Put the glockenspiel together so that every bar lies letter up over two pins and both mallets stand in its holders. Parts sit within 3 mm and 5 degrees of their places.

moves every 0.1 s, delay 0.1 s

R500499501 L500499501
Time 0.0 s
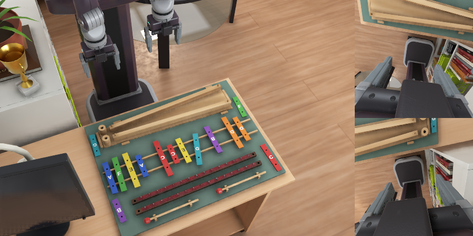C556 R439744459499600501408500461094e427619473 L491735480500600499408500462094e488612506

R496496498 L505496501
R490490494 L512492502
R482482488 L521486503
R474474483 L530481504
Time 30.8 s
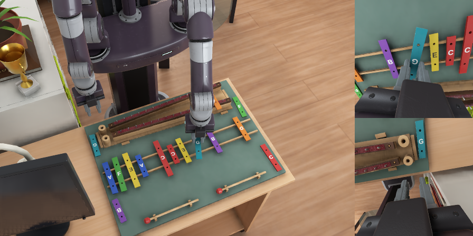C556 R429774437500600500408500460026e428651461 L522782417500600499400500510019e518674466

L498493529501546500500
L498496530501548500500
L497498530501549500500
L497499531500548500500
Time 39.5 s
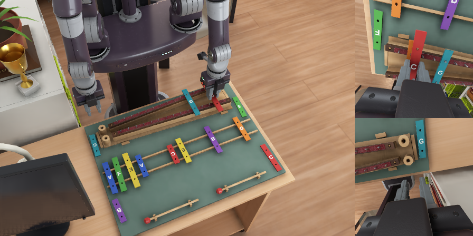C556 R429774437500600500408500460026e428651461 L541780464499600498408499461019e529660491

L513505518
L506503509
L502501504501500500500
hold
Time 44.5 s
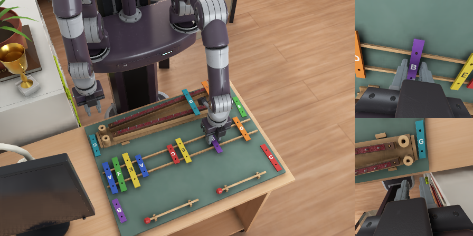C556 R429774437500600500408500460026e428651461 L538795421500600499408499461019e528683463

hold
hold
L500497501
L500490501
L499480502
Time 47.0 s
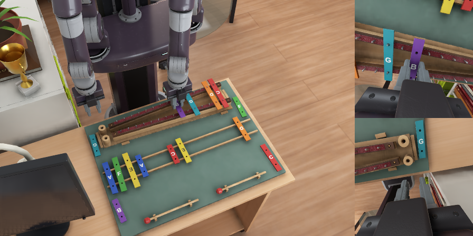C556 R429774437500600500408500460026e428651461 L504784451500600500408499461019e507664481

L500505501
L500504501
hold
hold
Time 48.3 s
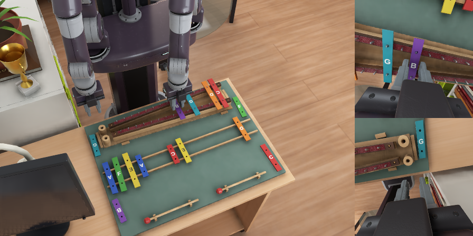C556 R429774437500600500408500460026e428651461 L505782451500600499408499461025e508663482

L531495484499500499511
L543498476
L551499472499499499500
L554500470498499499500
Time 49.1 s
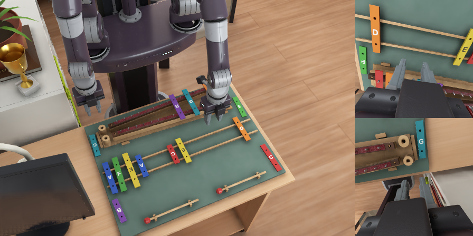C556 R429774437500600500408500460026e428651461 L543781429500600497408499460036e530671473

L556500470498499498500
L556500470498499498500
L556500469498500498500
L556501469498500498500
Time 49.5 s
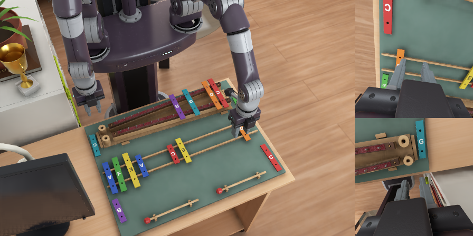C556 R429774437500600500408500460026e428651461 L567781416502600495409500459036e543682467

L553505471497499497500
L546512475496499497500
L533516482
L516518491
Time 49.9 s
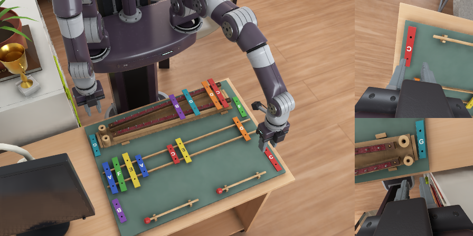C556 R429774437500600500408500460026e427651461 L588784405504600492409500458036e553700462

L505514497
hold
hold
hold
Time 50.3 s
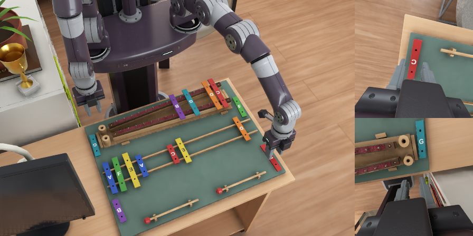C556 R429774437500600500408500460026e427651461 L590789403505600491409501458036e553704462

hold
L498508502500500500493
L497516503501499500500
L498518503
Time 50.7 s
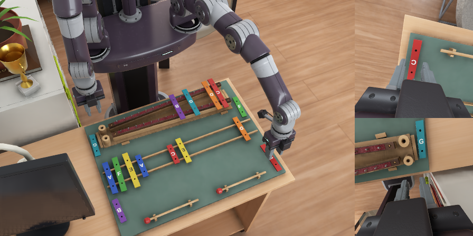C556 R429774437500600500408500460026e428651461 L590792404505600492409501458029e553706461

L500515501
L500509501
L500502501500500500471
hold
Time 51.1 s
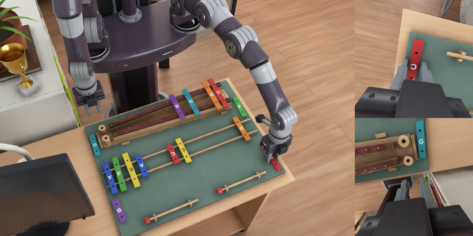C556 R429774437500600500408500460026e428651461 L590797404504600493409501458019e554709461

hold
hold
L499498501
L499490501
L499479501500501500500
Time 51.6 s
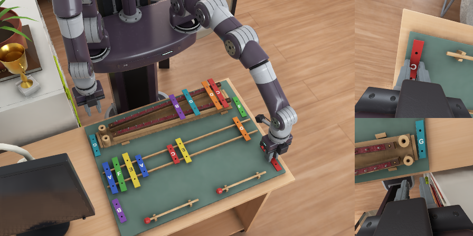C556 R429774437500600500408500460026e428651461 L590796404505600493409501457019e554708461

L497466502499503500500
L492460504499508500500
L476468512501521500500
L461481519502534501500
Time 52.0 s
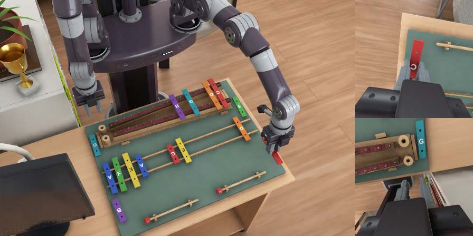C556 R429774437500600500408500460026e428651461 L585782406504600491404501472019e550693464

L452491523503541501500
L451496524503543501500
L450498525502544501500
L451499525502544501500
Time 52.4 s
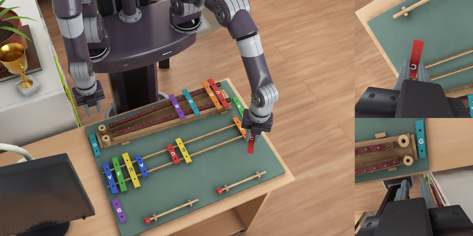C556 R429774437500600500408500460026e428651461 L565780415499600493406501533019e541680468

L451499525502544500500
L451499525501544500500
L451499525501544500500
L452500525501544500500
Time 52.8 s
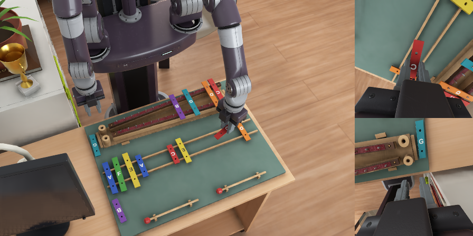C556 R429774437500600500408500460026e428651461 L544780426497600496446502584019e530671473

L452500524501545499500
L452499524501544499500
L451499525501545500500
Re500500501 L451499525501545500500e474489507
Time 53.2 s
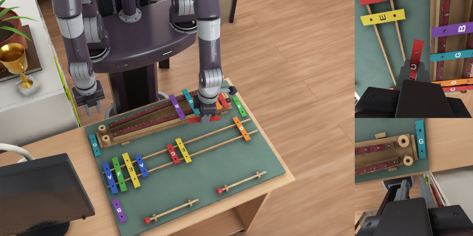C556 R429774437500600500408500460026e428651461 L523780436498600499509501600019e519666477

L453500523500544500500
L455500523500544500500
L460501520500544500500
L467502517500543500500
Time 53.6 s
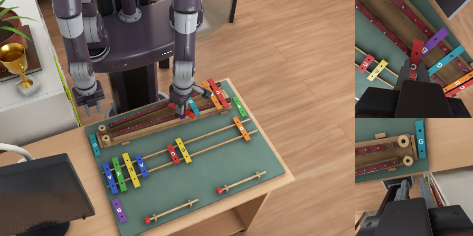C556 R429774437500600500408500460026e428651461 L504780445500600500568500574019e508663481

L477504512500536501500
L487504507500527501500
L494503504500515501500
L498501502499506500500
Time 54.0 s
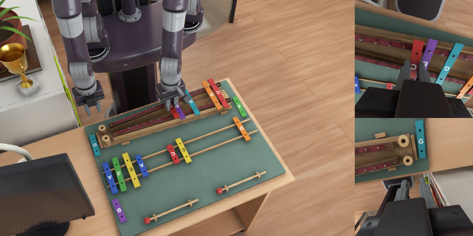C556 R429774437500600500408500460026e428651461 L497782448500600500591500541019e504663481

hold
L500499501500500500500
hold
hold
L500500501504500502500
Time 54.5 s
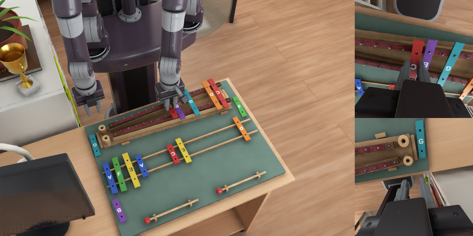C556 R429774437500600500408500460026e428651461 L497782448500600500592500540019e503663481

L499501501508500503500
L499503501506500503500
L500505501502500501500
L501505501
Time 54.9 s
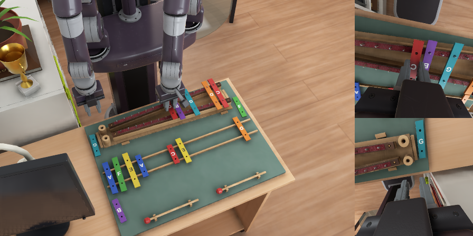C556 R429774437500600500408500460026e428651461 L497783448497600507592500540019e504666478

L500504501
L500503501
hold
hold
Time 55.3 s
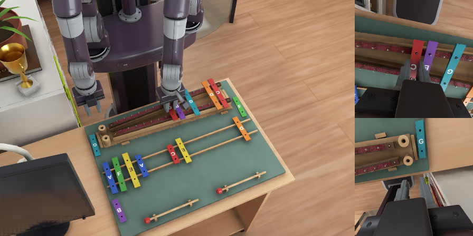C556 R429774437500600500408500460026e428651461 L497785449497600507592500540019e504667477

hold
L500499501500500500510
L500499501500500500506
hold
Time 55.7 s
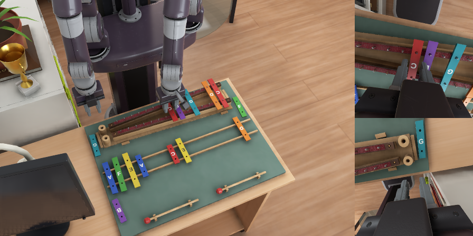C556 R429774437500600500408500460026e428651461 L497785449497600507592500540025e504667477

hold
L500495501
L500487501
L505486499500499500500
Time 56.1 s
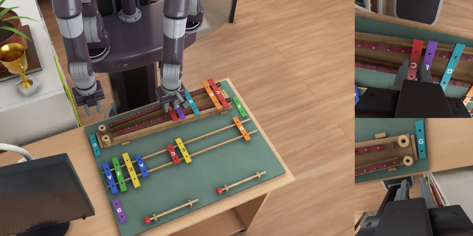C556 R429774437500600500408500460026e428651461 L497782448497600507592500540025e504665479

L514492498500497500500
L521498496500488500511
L525500495500473500500
L529500494499462499500
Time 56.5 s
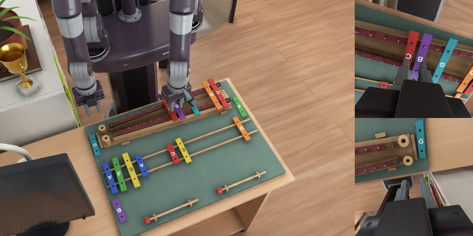C556 R429774437500600500408500460026e428651461 L505781447495600507582500558036e510664479

L533500493499458498500
L536499492499457498500
L537500492500457498500
L537500492500456498500
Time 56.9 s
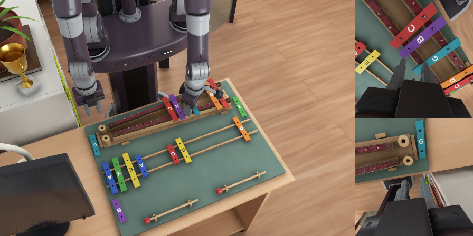C556 R429774437500600500408500460026e428651461 L520781443494600502531500595036e519665478

L536500492500456498500
L537499491500456498500
L537500492500456498500
L537500492500457498500
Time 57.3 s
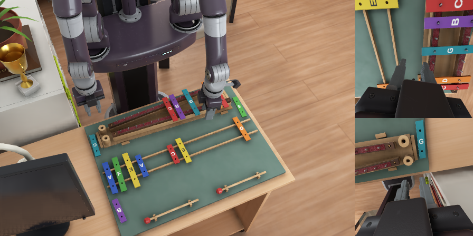C556 R429774437500600500408500460026e428651461 L536781439495600499466500594036e527666478

L537500492501457498500
L537500492501456498500
L537500492501456498500
L535502493501457498500
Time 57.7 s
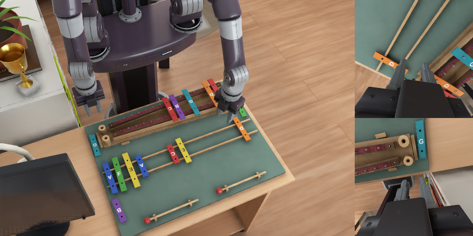C556 R429774437500600500408500460026e428651461 L552781436497600498416499555036e535669476

L532504494501456498500
L526507495501456499500
L520509496501456499500
L512509498501461499500
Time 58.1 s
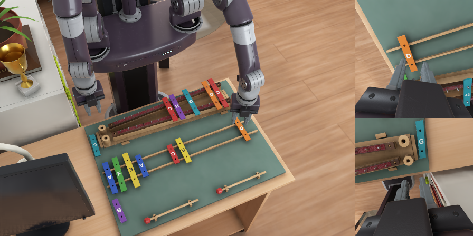C556 R429774437500600500408500460026e428651461 L564784433499600499400499492036e542674474

L506508500501469499500
L502506500500479500500
L500502500500491500500
hold
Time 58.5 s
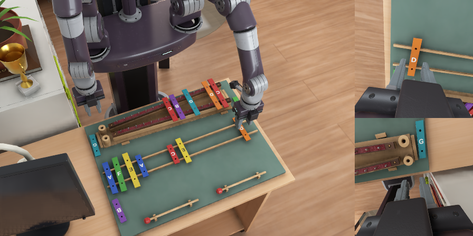C556 R429774437500600500408500460026e428651461 L565787433500600500408500460036e543677472

hold
hold
L499508501500500500493
L500517501
L500518501499501500500
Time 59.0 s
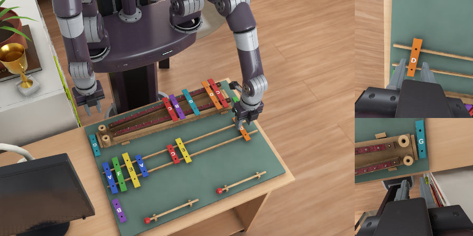C556 R429774437500600500408500460026e428651461 L565789433500600500408500460029e544679471

L500515501
L500508501
L499502501500500499471
hold
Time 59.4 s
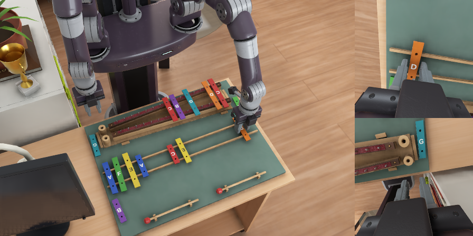C556 R429774437500600500408500460026e428651461 L565795433500600499408500461019e544682470

L500499501500500500500
L500499501
L500497501
L499489501
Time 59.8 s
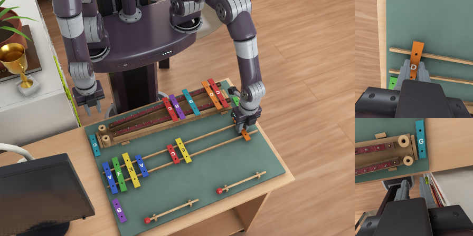C556 R429774437500600500408500460026e428651461 L565795433500600499408500461019e544682470

L498479501
L490468502
L478463504
L460474508
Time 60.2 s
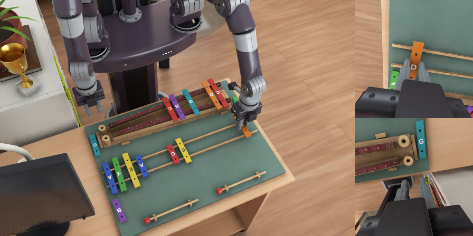C556 R429774437500600500408500460026e428651461 L562785433501600499408500461019e539673474

L444488510
L437496511
L436498512
L437500512
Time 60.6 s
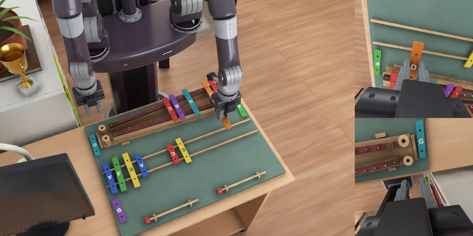C556 R429774437500600500408500460026e428651461 L535780438501600499408501461019e525665477

L437500512
L436500513
L437500512
L442501511
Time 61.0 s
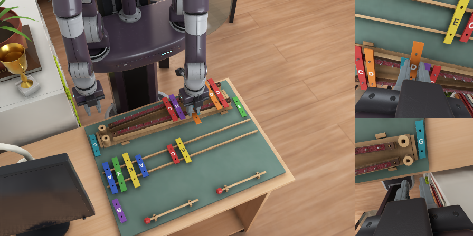C556 R429774437500600500408500460026e428651461 L512780442501600499408501461019e510663479

L448502510
L462504508
L476505505
L489503502
